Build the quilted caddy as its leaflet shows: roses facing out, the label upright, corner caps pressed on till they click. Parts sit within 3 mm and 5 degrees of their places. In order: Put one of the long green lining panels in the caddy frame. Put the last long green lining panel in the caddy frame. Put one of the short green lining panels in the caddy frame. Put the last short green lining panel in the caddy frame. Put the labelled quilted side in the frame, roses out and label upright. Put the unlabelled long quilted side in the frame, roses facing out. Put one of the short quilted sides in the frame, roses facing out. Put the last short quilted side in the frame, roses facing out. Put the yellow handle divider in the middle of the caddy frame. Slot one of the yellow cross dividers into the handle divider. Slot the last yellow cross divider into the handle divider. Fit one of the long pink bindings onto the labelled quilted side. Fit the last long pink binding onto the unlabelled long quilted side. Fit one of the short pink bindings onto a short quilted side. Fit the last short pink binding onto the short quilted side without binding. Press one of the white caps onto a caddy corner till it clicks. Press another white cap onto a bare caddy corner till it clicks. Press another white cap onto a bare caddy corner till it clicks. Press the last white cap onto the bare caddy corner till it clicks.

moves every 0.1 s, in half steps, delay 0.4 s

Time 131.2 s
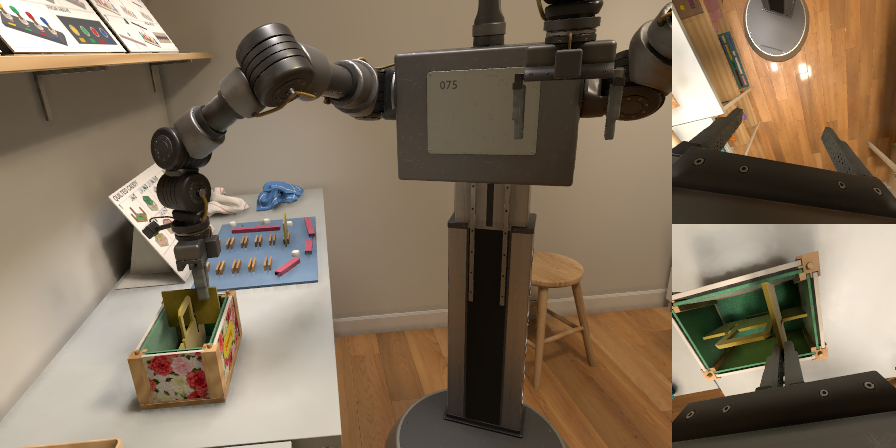C521 R427618460500600500496500600004e476511451 L581542426500600500591500459110e644463413

R500544500
R500548500
R500538500
R500520500
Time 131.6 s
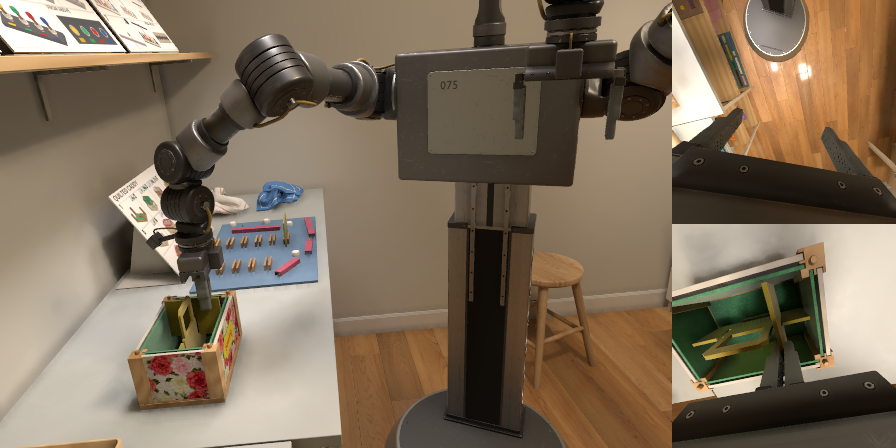C521 R428622460500600500497500600004e475514450 L582542426500600500591500459110e644463413

hold
hold
hold
hold
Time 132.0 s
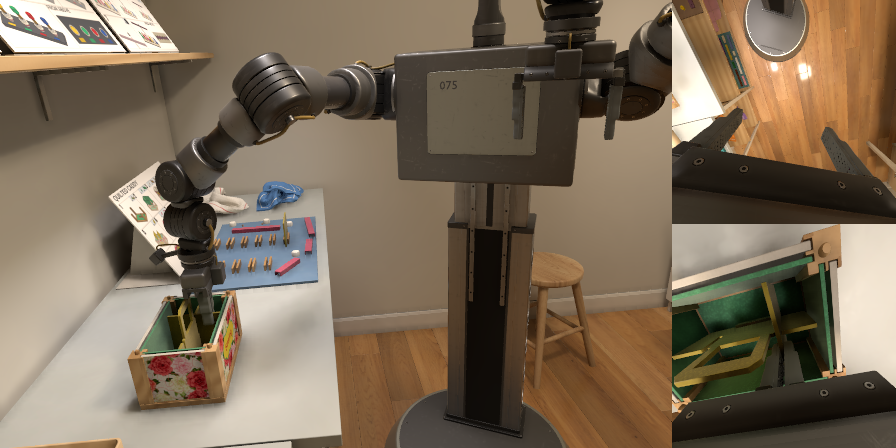C521 R427630460500600500497500600004e474520450 L581542426500600500591500459110e644463413

R500500500500500500522
hold
hold
hold
hold
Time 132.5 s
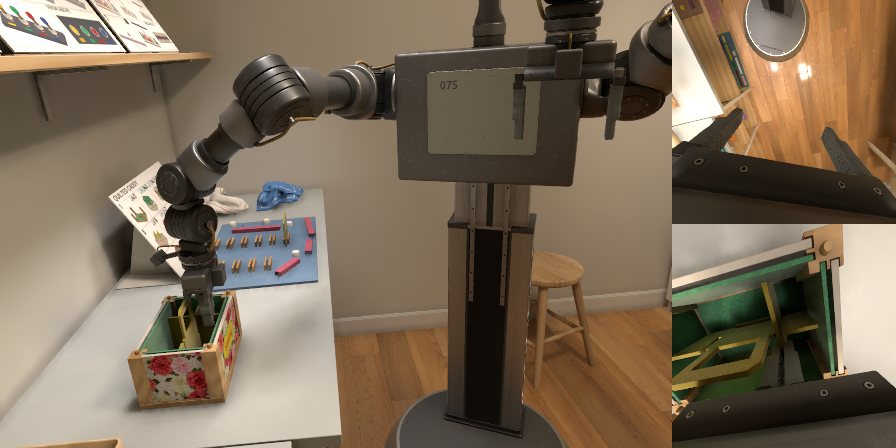C521 R427630460500600500497500600004e474520450 L581542426500600500591500459110e644463413

hold
R500488500
R500468500
R501446502
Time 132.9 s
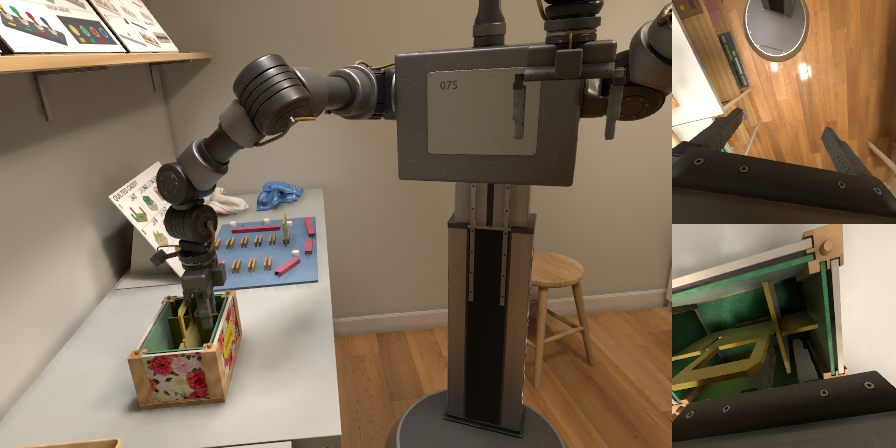C521 R428630460500600500497500600026e474520450 L582542426500600500591500459110e644463413

R501432502
R505434519
R508448545500504500500
R512468577501514498500
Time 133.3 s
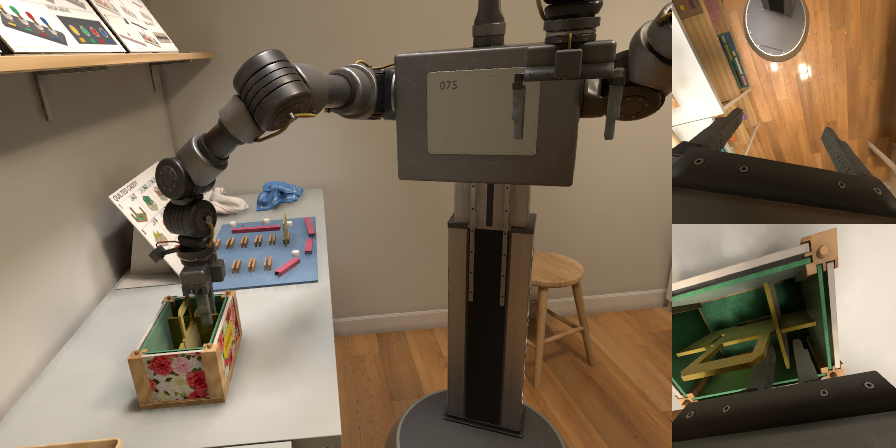C521 R427625460500600500497500600026e475516450 L581542426500600500591500459110e644463413

R514484600499524498500
R518496613500532500500e463486524
R519502617500538500500e454490529
R520502615502540499500e447496535
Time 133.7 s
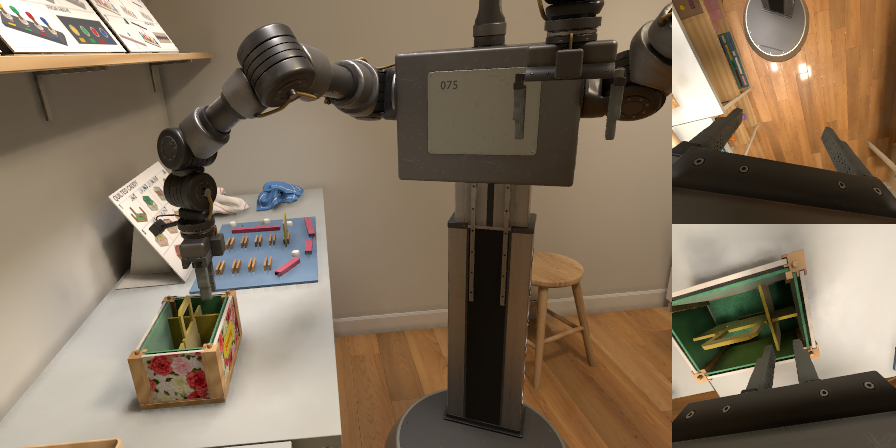C521 R429615466499600500499500600026e477509451 L582542426500600500591500459110e644463413

R520502615502542499500e439500543
R518500615500542500500
R518502615500542500500
R518502615500540500500
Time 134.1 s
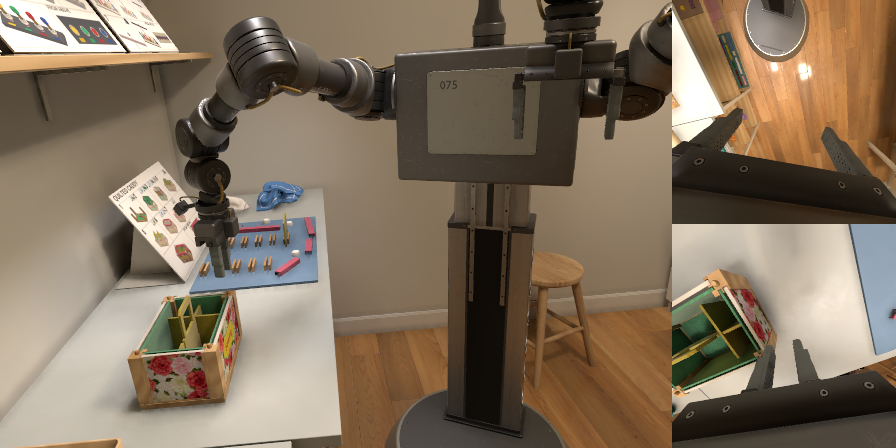C521 R433614490500600500524500597026e467506457 L582542426500600500591500459110e644463413

R520502615502542499500
R520500613502542499500
R520500615502542499500
R521502617500542500500
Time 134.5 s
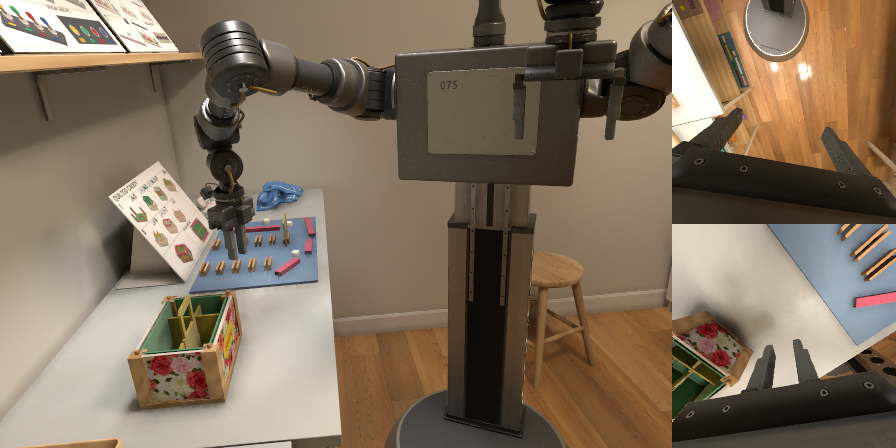C521 R436614512500600500550501586026e454506468 L582542426500600500591500459110e644463413

R518502615500542500500e431506614
R519502617500542500500
R518500615500542500500
R520500613500540500500
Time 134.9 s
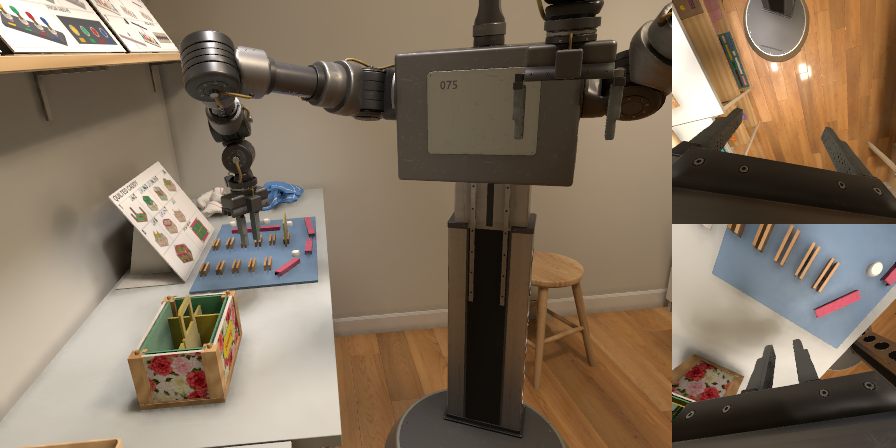C521 R440614531500600500570500572026e443508480 L582542426500600500591500459110e644463413

R520500613500540500500
R520502613500542500500
R520502615500542500500
R521502617500540500500
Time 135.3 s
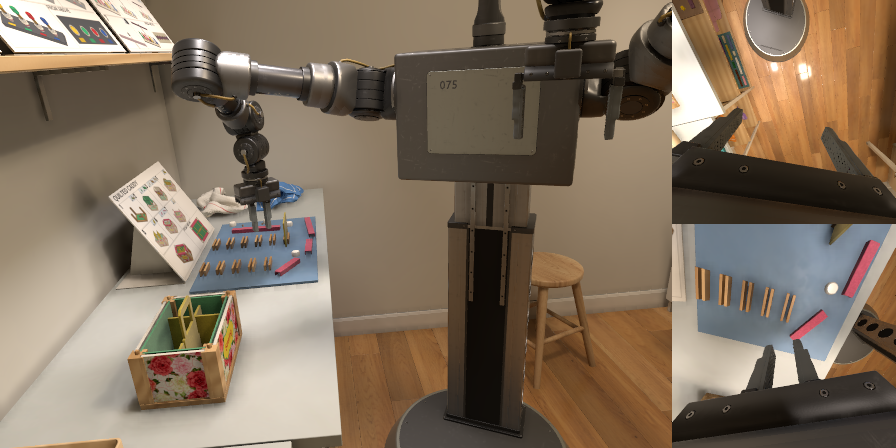C521 R444615557500600500589500546026e428510509 L581542426500600500591500459110e644463413

R521502619500536500500
R519506611502528499500
R515516595502518499500
R512524569
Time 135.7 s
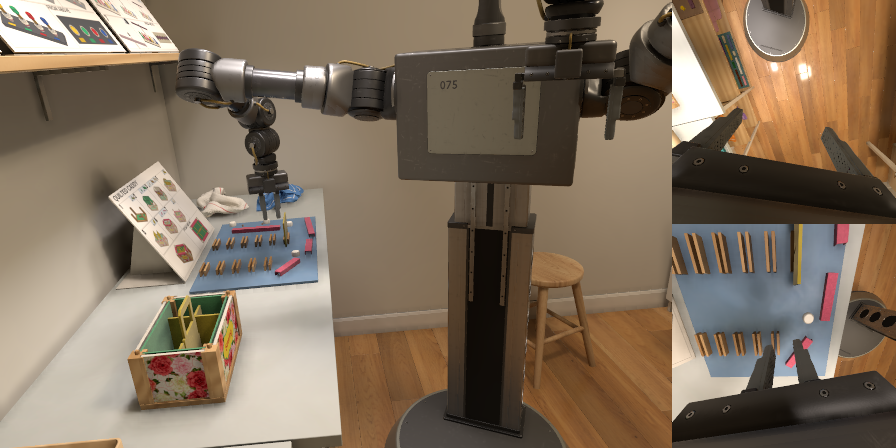C521 R448615579500600500598500520026e424515532 L581542426500600500591500459110e644463413

R508528539
R503522518
R501512504
hold
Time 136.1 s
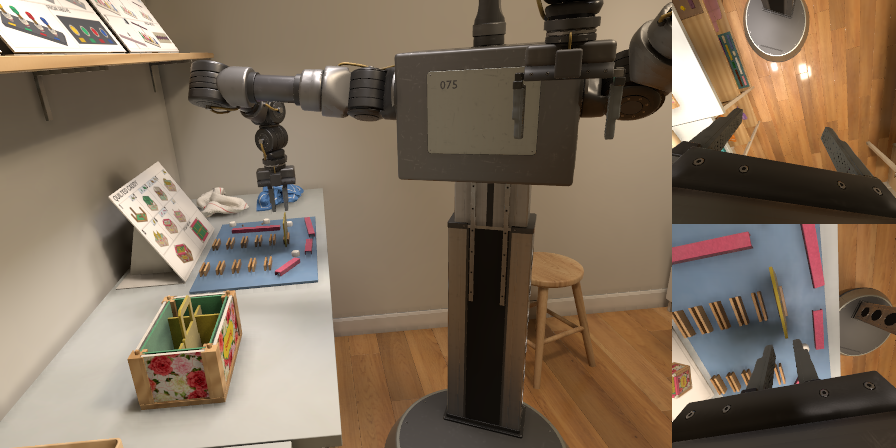C521 R451618598500600500600500505026e425521551 L582542426500600500591500459110e644463413

hold
hold
R498514501
R498528501
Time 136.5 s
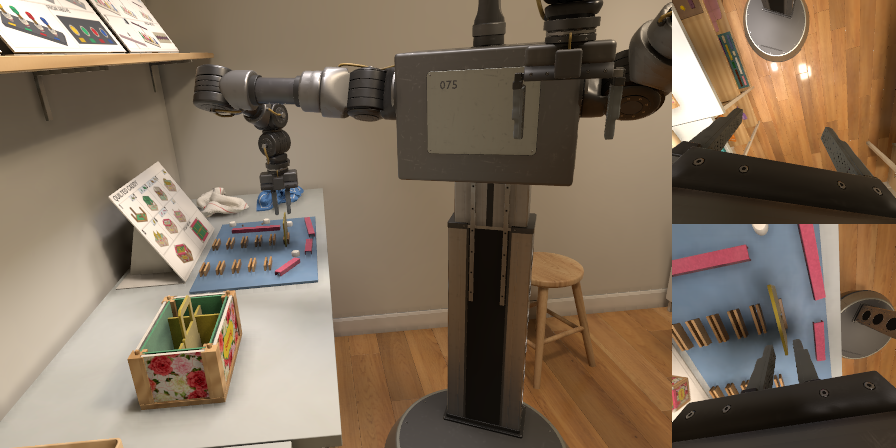C521 R451621600500600500600500506026e426522554 L581542426500600500591500459110e644463413

R498542499
R500546500500502500500
R500540500
R500526500
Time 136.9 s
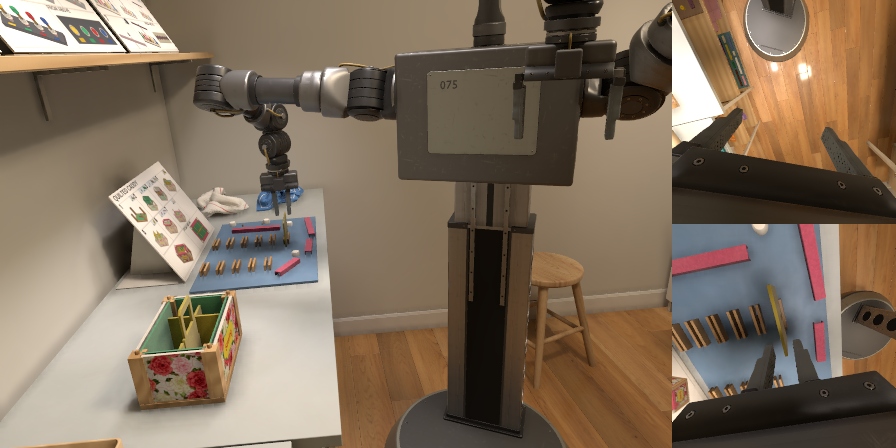C521 R451623600500600500600500506026e426523554 L582542426500600500591500459110e644463413

R500512500
R500504500
hold
hold
